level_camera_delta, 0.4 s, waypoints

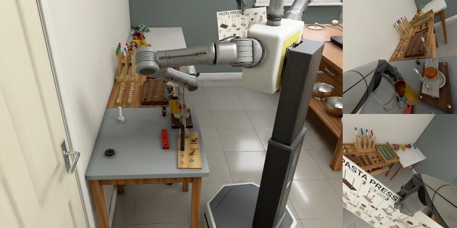R 485 445 2112, 10 97 -21, -44 23 87, 0, tips 17 44 133, 26 56 136, 7 56 135, -11 46 60. L 16 798 1512, 0 100 0, 72 0 -70, 41, tips 14 -22 134, 26 -78 136, 7 -80 135, -11 -47 60. Base. Camera 1007, 0 51 86, 100 0 0

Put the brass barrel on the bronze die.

R500500501500500500500t499547469i491468480m498478486r500500500 L472497593500505500485t501479495i499510498m500511497r500500500 B500500500
